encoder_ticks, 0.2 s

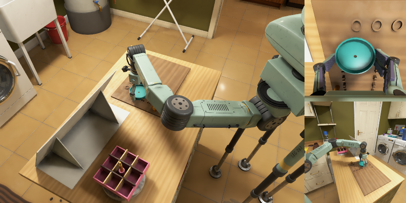R joints 1 102 92 87 78 88 -43, 624 -404 20, 0 0 -100, -71 -71 0, 98. Torso joints 598. Base. Camera 792 363 861, -19 -62 -76, -96 29 0
2064,3208,3099,3038,2934,3050,1558,98,598,0,0,2048

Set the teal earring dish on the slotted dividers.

2049,3223,3078,3044,2920,3070,1552,89,599,0,0,2048
